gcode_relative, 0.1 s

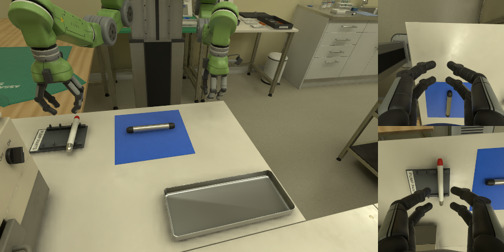R 440 -344 126, 0 0 -100, 2 100 0, 38, tips 18 -27 147, 18 27 147, -18 27 147, -18 -27 147. L 397 136 109, 0 0 -100, 100 1 0, 21, tips 18 19 147, 18 -18 146, -18 -18 146, -18 18 146. Base. Camera 1051 -143 516, -74 23 -63, 24 97 7

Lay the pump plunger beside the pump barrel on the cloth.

T1 G91 G1 X-0.1 Y-0.1 Z-14.2 A0.0 B0.0 C0.0 S38.0
T2 G91 G1 X0.0 Y0.0 Z0.0 A0.0 B0.0 C0.0 S20.9
